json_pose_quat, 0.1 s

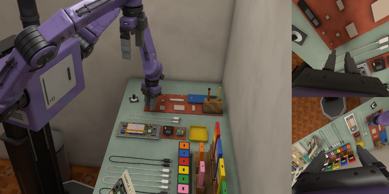R 419 60 493, 0 0 -100, 0 100 0, 94. L 366 350 47, -3 -8 -100, 92 -40 1, 28. Base. Camera 837 -819 955, -32 76 -56, 92 39 0
{"right": {"position": [0.419, 0.060, 0.493], "rotation": [0.000, 0.000, -1.000, 0.000], "gripper": 0.094}, "left": {"position": [0.366, 0.350, 0.047], "rotation": [0.028, 0.836, 0.548, -0.033], "gripper": 0.028}, "base": [0.000, 0.000, 0.000]}

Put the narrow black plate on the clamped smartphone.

{"left": {"position": [0.343, 0.400, 0.047], "rotation": [0.045, 0.721, 0.691, -0.041]}}
